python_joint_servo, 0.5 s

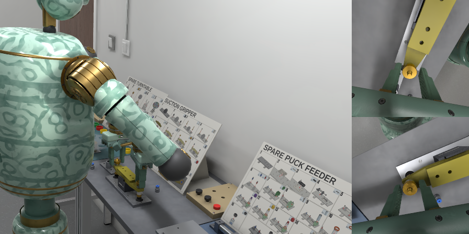R joints 40 36 -70 122 87 -120 136, 308 -132 83, 0 0 -100, 34 94 0, 35. L joints 88 18 -122 109 91 -71 -155, 343 65 82, 0 0 -100, -100 4 0, 35. Torso joints 407. Base. Camera -520 -1181 741, 65 70 -30, 75 -66 7
right.servo_j([0.692, 0.632, -1.223, 2.125, 1.510, -2.099, 2.366])
right.gripper.move(0.035)
left.servo_j([1.536, 0.314, -2.126, 1.905, 1.586, -1.242, -2.700])
left.gripper.move(0.035)
torso.move(0.407)
base.move(0.000, 0.000, 0.000)

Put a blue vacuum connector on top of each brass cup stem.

right.servo_j([0.750, 0.604, -1.198, 2.099, 1.601, -2.153, 2.199])
left.servo_j([1.610, 0.376, -2.125, 2.000, 1.626, -1.262, -2.505])
